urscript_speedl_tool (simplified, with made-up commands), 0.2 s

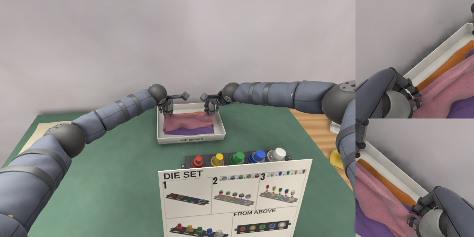R 153 572 546, -6 99 -8, -21 7 97, 0, tips 18 46 122, 21 57 126, 4 51 124, -13 49 122, -28 51 109. L -38 569 541, 8 99 -7, -6 -6 -100, 0, tips 17 -45 122, 21 -56 126, 2 -48 125, -13 -47 122, -28 -49 109. Base. Head 0 48. Camera 662, 0 74 67, 100 0 0

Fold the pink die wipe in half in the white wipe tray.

right: speedl(in_tool([0.008, -0.022, -0.092, -0.12, -0.01, -0.01]), a=5)
right: rq_move(255)
right: set_thumb([0.000, 0.000, 0.000])
right: set_index([0.000, 0.000, 0.000])
right: set_middle([0.000, 0.000, 0.000])
right: set_ring([0.000, 0.000, 0.000])
right: set_little([0.000, 0.000, 0.000])
left: speedl(in_tool([0.014, 0.030, -0.091, 0.13, -0.01, 0.01]), a=5)
left: rq_move(255)
left: set_thumb([0.000, 0.000, 0.000])
left: set_index([0.000, 0.000, 0.000])
left: set_middle([0.000, 0.000, 0.000])
left: set_ring([0.000, 0.000, 0.000])
left: set_little([0.000, 0.000, 0.000])
set_base([0.000, 0.000, 0.00])
set_head([0.00, 0.00])
